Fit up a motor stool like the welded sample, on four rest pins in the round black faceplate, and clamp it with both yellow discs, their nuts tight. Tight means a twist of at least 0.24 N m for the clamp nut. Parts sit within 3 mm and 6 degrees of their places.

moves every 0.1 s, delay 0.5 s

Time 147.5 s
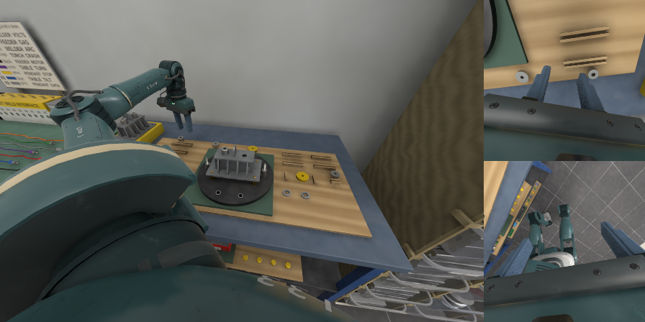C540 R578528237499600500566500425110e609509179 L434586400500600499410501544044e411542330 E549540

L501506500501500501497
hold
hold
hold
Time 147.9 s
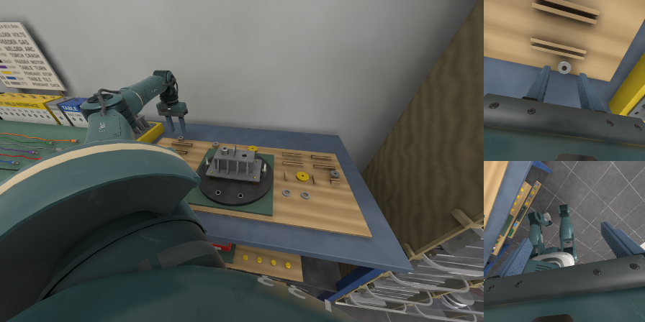C540 R578528237499600500566500425110e609509179 L423596411500600499401501515045e420543337 E549540

hold
L500507500500501499490
L501515501
L501517501
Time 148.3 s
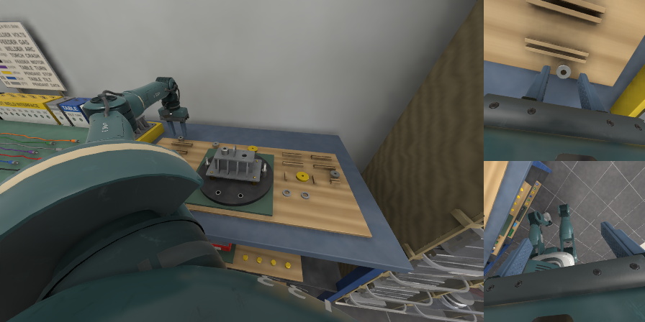C540 R578528237499600500566500425110e609509179 L423600412499600500401500515045e420544337 E549540

L501513500
L500507500
hold
L500500500
L500499500500500500479
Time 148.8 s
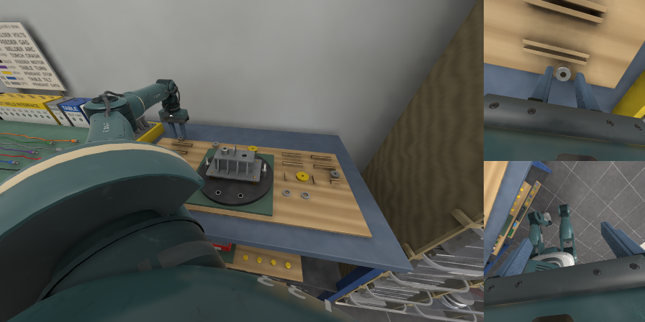C540 R578528237499600500566500425110e609509179 L423602412500600500401500515034e420544337 E549540

hold
L500500500
hold
hold
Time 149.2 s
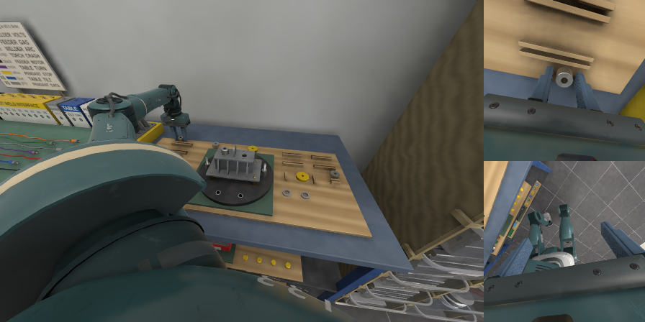C540 R578528237499600500566500425110e609509179 L423607412500600500401500515035e420545337 E549540

hold
L500493500
L500485500
L500482500
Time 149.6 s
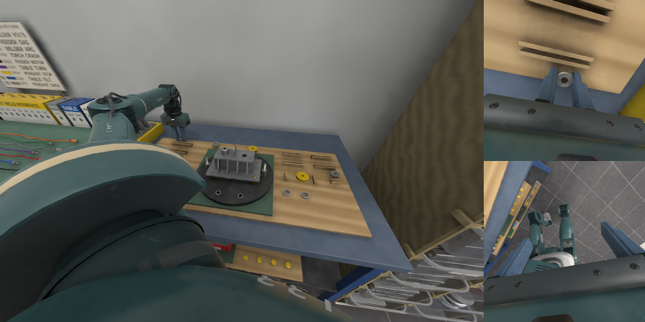C540 R578528237499600500566500425110e609509179 L423607412500600500401500515023e420545337 E549540

L500485500
L500491500
hold
hold
hold
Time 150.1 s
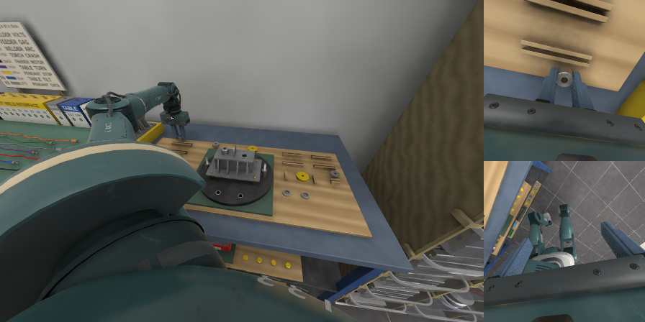C540 R578528237499600499566500425110e609509179 L423604412500600500401500515022e420544337 E549540

L509494493500505500500
L519488486500511500500
L530482476500518500500
L538481469499523499500
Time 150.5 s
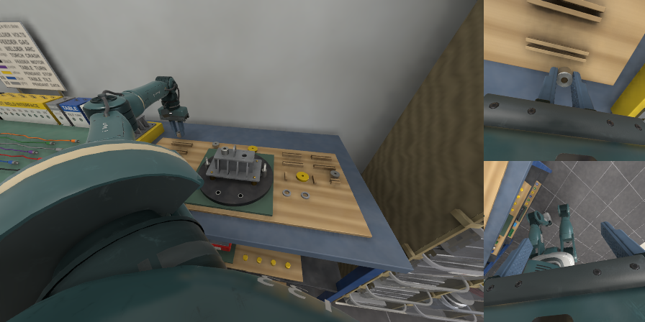C540 R578528237499600500566500425110e609509179 L423600412500600500401500515022e420544337 E549540

L543479465499526499500
L545478464499527499500
L545478463499527500500
L546479463499527500500
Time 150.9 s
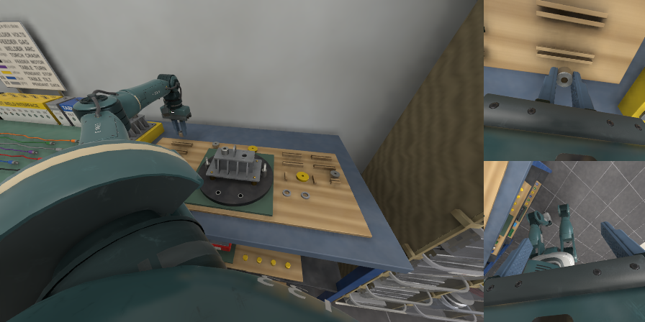C540 R578528237499600499566500425110e609509179 L428597408500600500403500526022e417543335 E549540

L546478463499527499500
L546478463499528499500
L546478464499528500500
L546478463499527500500
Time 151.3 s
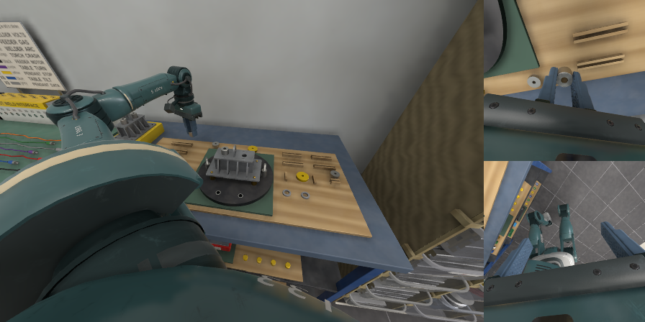C540 R578528237499600499566500425110e609509179 L446588394500600500419500559022e410541329 E549540

L546478463499527500500
L546478463499528499500
L546478464499528499500
Re500500500 L544481465499526500500e531495519
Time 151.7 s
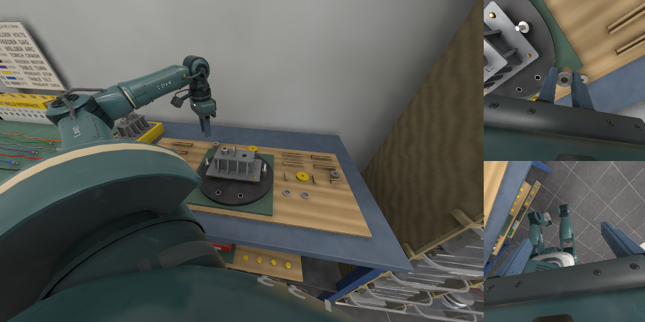C540 R578528237499600499566500425110e609509179 L462580380500600501444499583022e410541329 E549540

L537495470499522500500
L527511478500516500500
L514525488500509500500
L505530496
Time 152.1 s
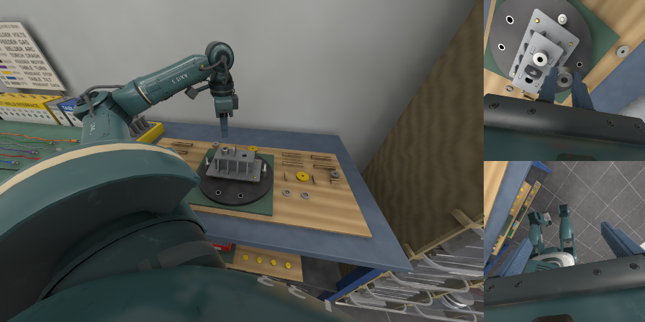C540 R578528237499600499566500425110e609509179 L484570363500600500486499599022e418541335 E549540

L500525500
L500516500
L500507500
hold
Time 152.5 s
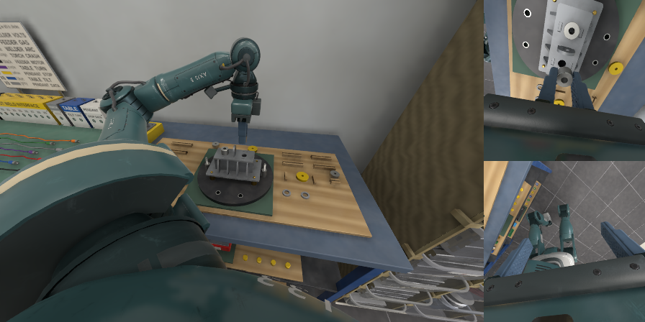C540 R578528237499600500566500425110e609509179 L498570352499600501515499599022e428540342 E549540

hold
L500500500
hold
hold
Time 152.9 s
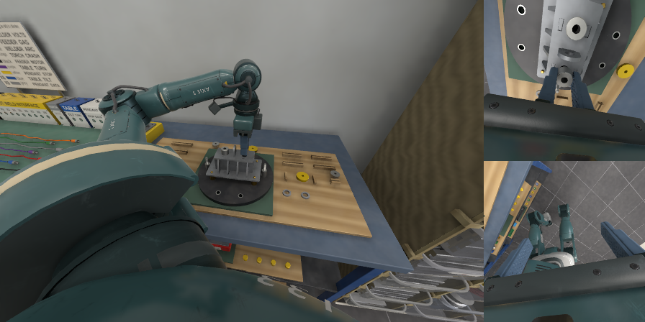C540 R578528237499600500566500425110e609509179 L498579352499600501516500599022e427542341 E549540

L500501500
hold
L500502500
L500502500
L500502499
L500503499
L500504500
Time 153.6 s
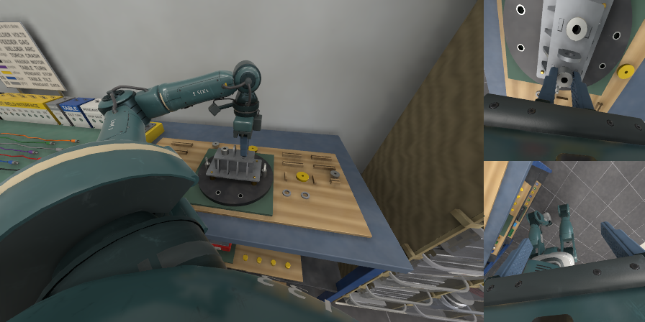C540 R578528237499600500566500425110e609509179 L498579352499600501515499599022e426542341 E549540

L499503500
L500502500
hold
hold
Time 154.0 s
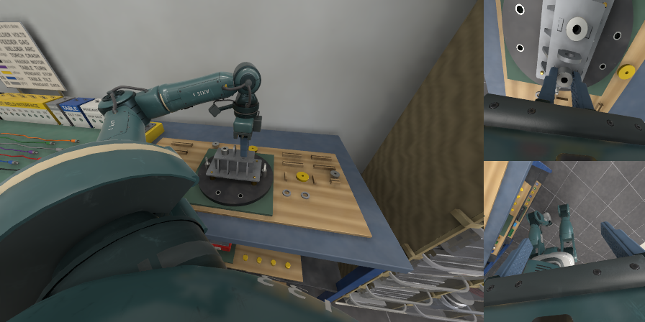C540 R578528237499600500566500425110e609509179 L498580352499600501516499599022e426542341 E549540

hold
L500501500500500500515
L500501500500500500512
hold
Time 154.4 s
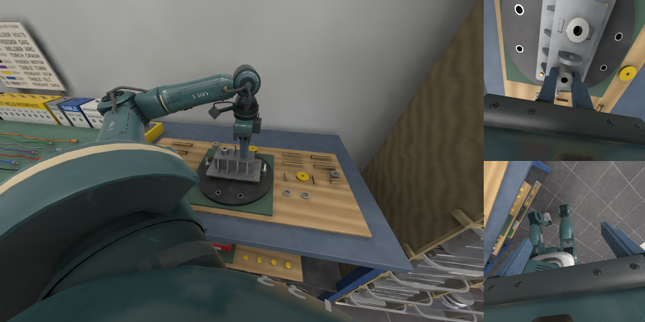C540 R578528237499600500566500425110e609509179 L498581352499600501515499599022e426542341 E549540

hold
hold
hold
L500486500
L504474501500500500506
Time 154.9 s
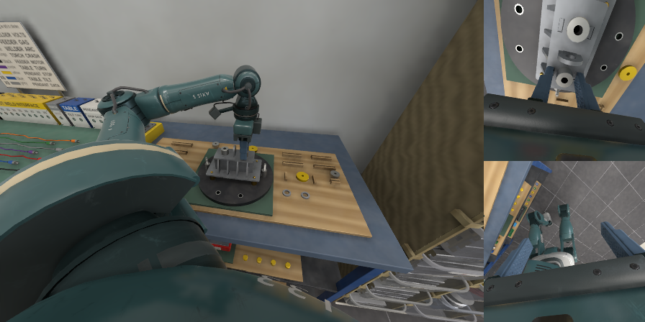C540 R578528237499600500566500425110e609509179 L498582352499600501515499599034e426542341 E549540

L522478501
L542492501499500500507
L555508501
L559519501500500500506
L559525501e551506510
L559527501500500499507e553505506
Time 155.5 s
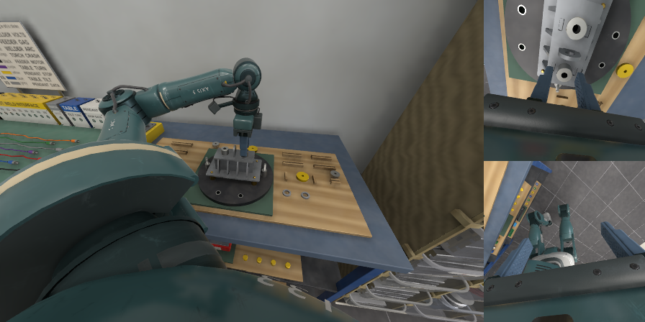C540 R578528237499600500566500425110e609509179 L498578352499600501515499599036e427542341 E549540

L559527502
L557527502500500499503
L547529501
L534532501
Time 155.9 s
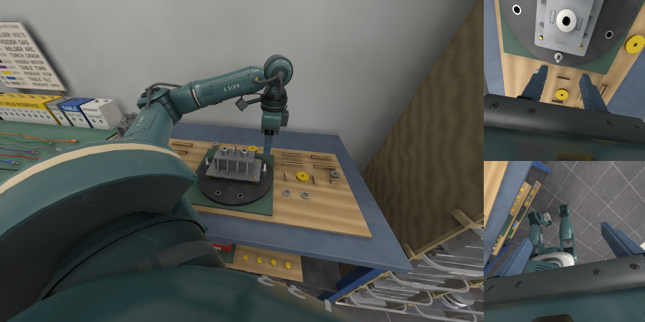C540 R578528237499600500566500425110e609509179 L519577352499600500515500599053e447543349 E549540

L517531501
L505527501
L500516501
L500506500
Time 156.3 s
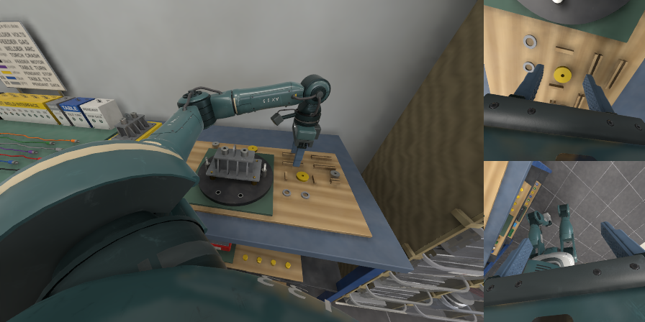C540 R578528237499600499566500425110e609509179 L541587353499600499515501599064e470545350 E549540

hold
hold
L497507499501500500490
L496514498
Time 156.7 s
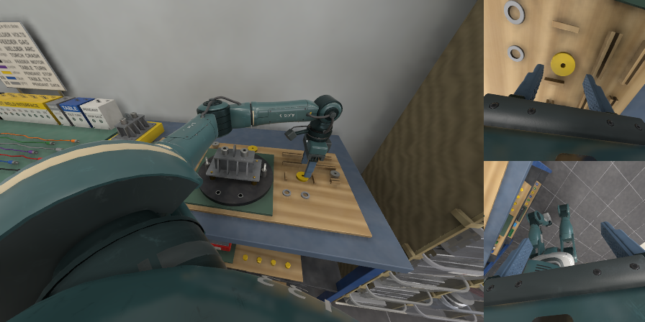C540 R578528237499600500566500425110e609509179 L553600353500600499516501599064e478550348 E549540

L496517498
L499513499
L500508500
hold
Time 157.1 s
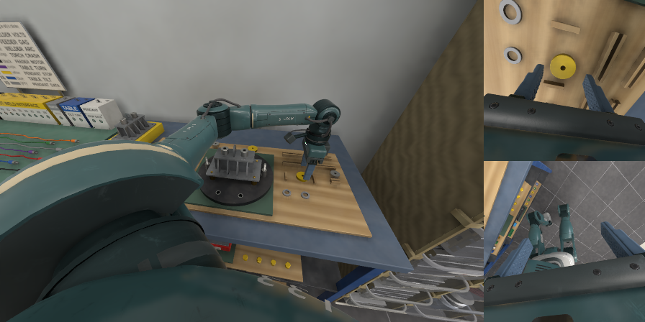C540 R578528237499600500566500425110e609509179 L553602353500600499516501599064e478551348 E549540

L500500500
L500500500500500500480
hold
hold
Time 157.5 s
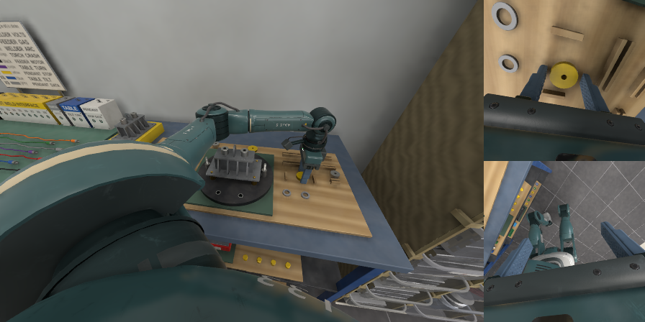C540 R578528237499600500566500425110e609509179 L551608353500600500516500599054e476553348 E549540

hold
hold
hold
hold
hold
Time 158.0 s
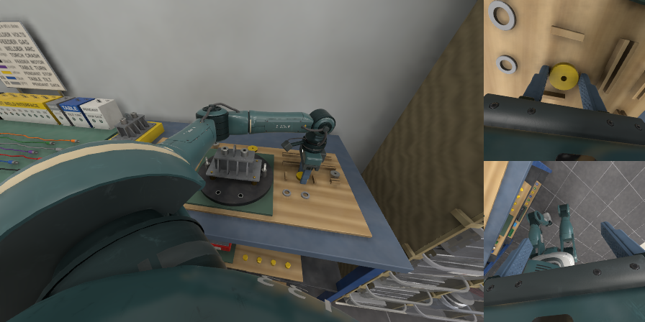C540 R578528237499600500566500425110e609509179 L552608353500600500516500599048e477554348 E549540

L500493500
L500485500
L500481500
L500485500
L500491500
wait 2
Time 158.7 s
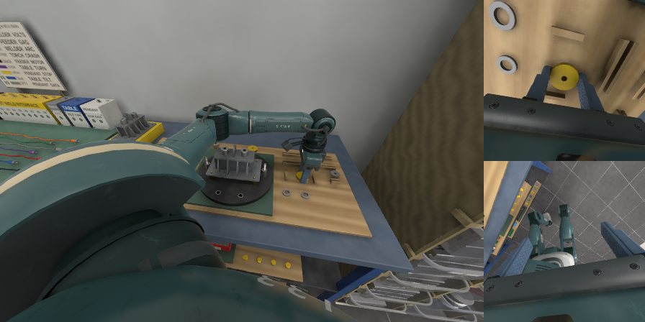C540 R578528237499600500566500425110e609509179 L551608353500600500516500599043e477553348 E549540

hold
L490493499
L479486498
L467477497
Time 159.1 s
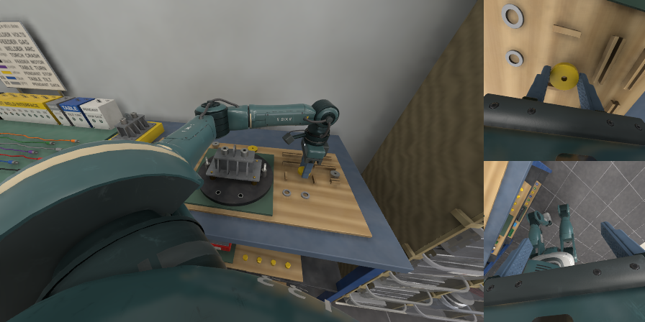C540 R578528237499600500566500425110e609509179 L552601353500600500516500599043e477551349 E549540

L459473496
L453469496
L451469496
L452471496
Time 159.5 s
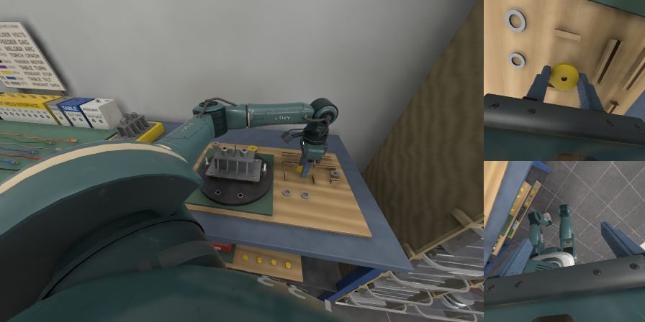C540 R578528237499600500566500425110e609509179 L550601352500600500516500599043e475551349 E549540

L456476496
L469495497
L484513499
L494519500
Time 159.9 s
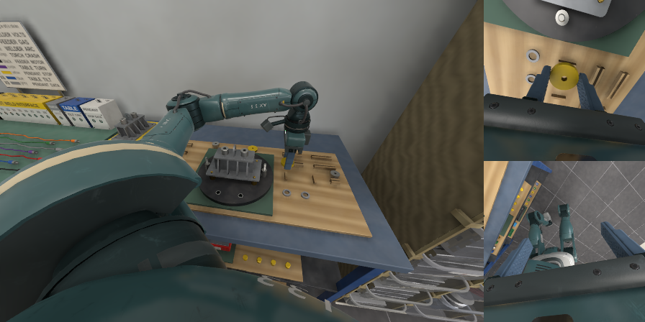C540 R578528237499600500566500425110e609509179 L531588351501600501516499599043e459547350 E549540

L498514500
L500506499
L501502500
hold
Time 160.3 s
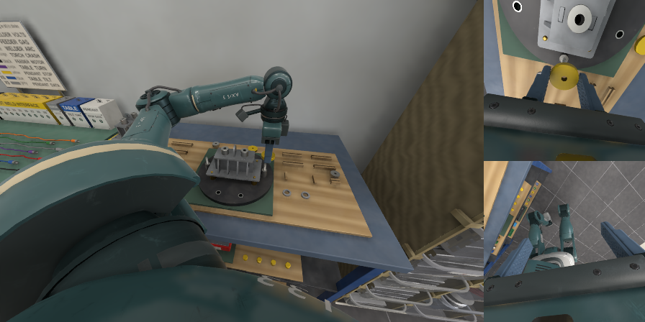C540 R578528237499600500566500425110e609509179 L516583349500600500516500599043e443544348 E549540

L500500500
hold
hold
L500500500
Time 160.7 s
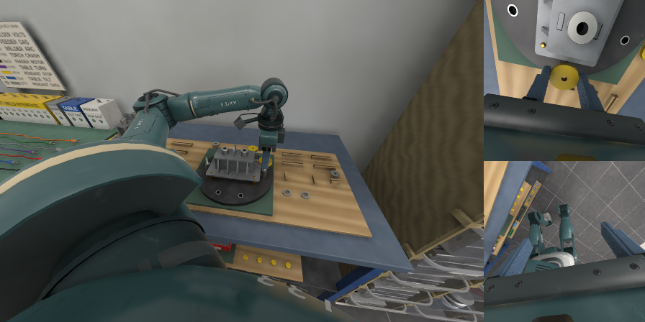C540 R578528237499600500566500425110e609509179 L515588349500600500516500599043e441545347 E549540

L500501499
hold
L499501500
L499503500
L500504500
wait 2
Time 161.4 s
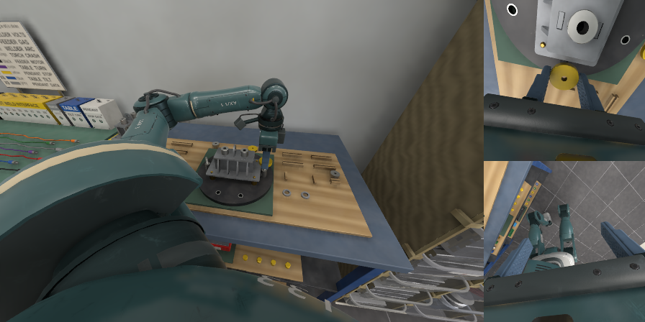C540 R578528237499600500566500425110e609509179 L515588349500600500516500599043e441546347 E549540

hold
L500505500
L500510500
L499513500
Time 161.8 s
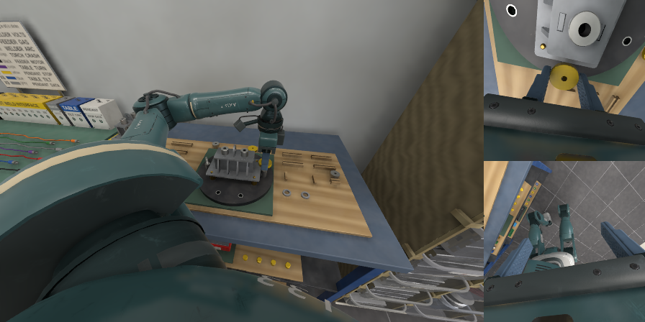C540 R578528237499600500566500425110e609509179 L515589349500600500516500599043e441546347 E549540

L499512500
L500509500
L500506500
L500503500
hold
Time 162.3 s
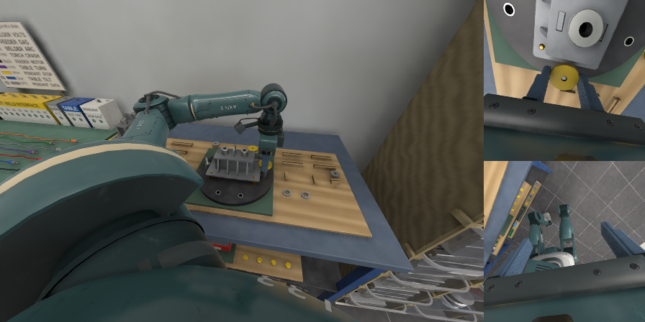C540 R578528237499600500566500425110e609509179 L515592349500600500516500599043e441546347 E549540

hold
L500501500500500501514
L500501500500500501510
hold
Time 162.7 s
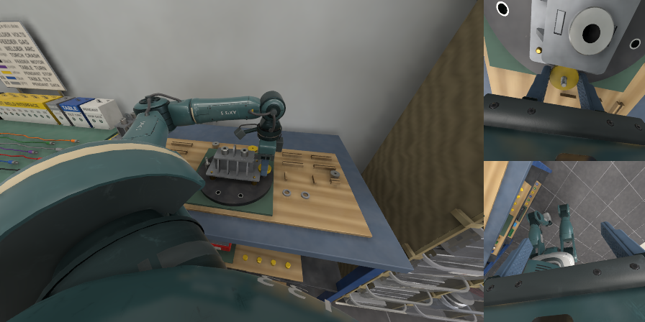C540 R578528237499600500566500425110e609509179 L515596349500600500516500599043e440548347 E549540

hold
hold
hold
L500487500
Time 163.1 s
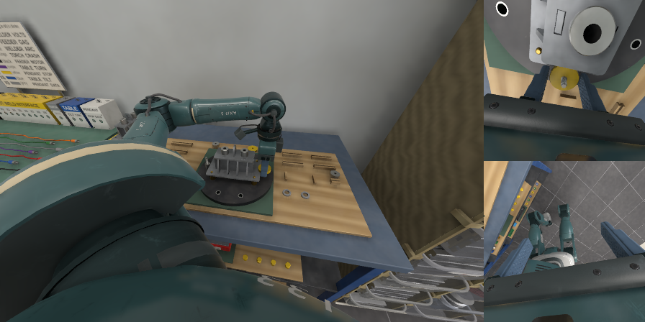C540 R578528237499600500566500425110e609509179 L515596349500600500516500599047e441548347 E549540

L500474502500498500504e501490501
L499466511500490499500
L497469522500481500500
L495484533500472500500
L494500539500467500500
L493510542500464501500
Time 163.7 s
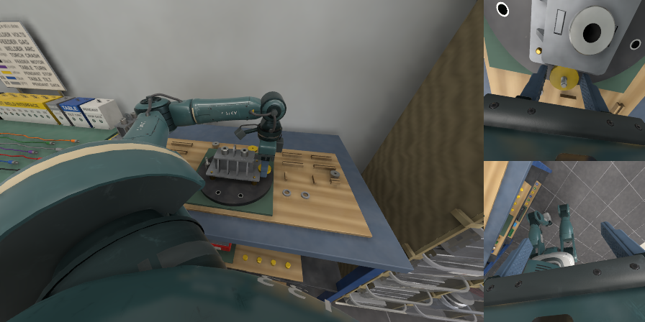C540 R578528237499600500566500425110e609509179 L515594349499600500516500599053e441547347 E549540

L493511542501463501504
L494511542501463500500
L493511543501463500504
L493512543501463500500
